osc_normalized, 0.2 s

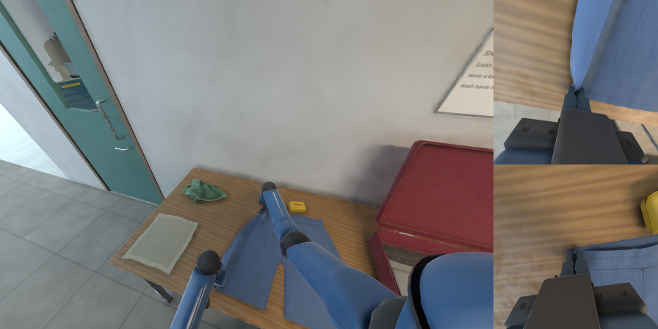R 695 -265 22, 21 -10 -97, -48 -88 -2, 7. L 369 54 27, 2 -1 -100, -48 -88 0, 6. Base. Head -12 38. Camera 116 -17 835, 77 -16 -62, -21 -98 0

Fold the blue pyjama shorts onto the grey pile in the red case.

[-0.011, -0.016, 0.064, 0.005, -0.037, 0.000, 0.84, -0.012, -0.022, 0.130, -0.040, -0.054, -0.013, 0.90, 0.000, 0.000, 0.000, 0.000, 0.000]
